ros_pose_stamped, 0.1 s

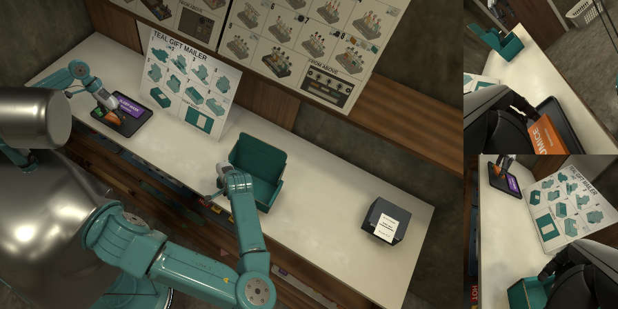R 418 -272 932, 3 2 -100, 71 71 4, 33, tips 15 14 125, 15 80 125, 6 43 74. L 461 271 844, 0 0 -100, -12 99 0, 43, tips 15 -7 125, 15 -87 125, 6 -44 67. Base. Camera -30 -537 1945, 47 25 -85, 54 -84 5
right_pose: {position: {x: 0.4183, y: -0.2724, z: 0.9321}, orientation: {x: 0.383, y: 0.924, z: 0.016, w: 0.007}}
right_gripper: {position: 0.0328}
right_thumb: {thumb_x: 0.0153, thumb_y: 0.0139, thumb_z: 0.1246}
right_index: {index_x: 0.0152, index_y: 0.0800, index_z: 0.1251}
right_middle: {middle_x: 0.0061, middle_y: 0.0434, middle_z: 0.0740}
left_pose: {position: {x: 0.4614, y: 0.2706, z: 0.8445}, orientation: {x: 0.060, y: -0.998, z: 0.000, w: 0.001}}
left_gripper: {position: 0.0429}
left_thumb: {thumb_x: 0.0148, thumb_y: -0.0074, thumb_z: 0.1246}
left_index: {index_x: 0.0153, index_y: -0.0868, index_z: 0.1253}
left_middle: {middle_x: 0.0065, middle_y: -0.0438, middle_z: 0.0666}
base: {forward: 0.0000, left: 0.0000, turn_left: 0.000}

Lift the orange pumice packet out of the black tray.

right_gripper: {position: 0.0330}
right_thumb: {thumb_x: 0.0153, thumb_y: 0.0132, thumb_z: 0.1247}
right_index: {index_x: 0.0154, index_y: 0.0805, index_z: 0.1250}
right_middle: {middle_x: 0.0061, middle_y: 0.0434, middle_z: 0.0735}
left_pose: {position: {x: 0.4616, y: 0.2707, z: 0.8443}, orientation: {x: 0.060, y: -0.998, z: 0.000, w: 0.001}}
left_gripper: {position: 0.0279}
left_thumb: {thumb_x: 0.0152, thumb_y: -0.0183, thumb_z: 0.1245}
left_index: {index_x: 0.0158, index_y: -0.0761, index_z: 0.1253}
left_middle: {middle_x: 0.0065, middle_y: -0.0438, middle_z: 0.0636}
